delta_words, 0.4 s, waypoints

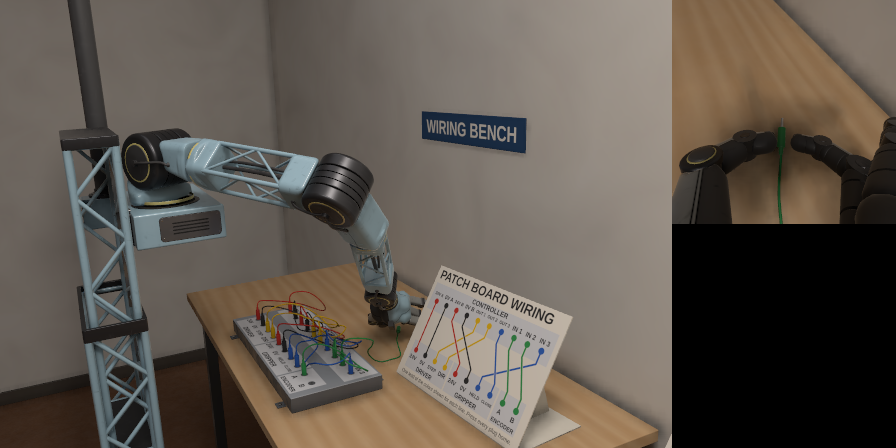R 148 732 1686, 21 67 71, 98 -13 -17, 16, tips 0 -21 158, 30 125 157, 0 18 160, -30 125 157. Base. Camera 765, -1 24 97, 100 5 0

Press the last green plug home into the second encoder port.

R right 1 down 3 away 1 tipaway 0 open 1t500499500i500500500m500499500r500500500 B500500500
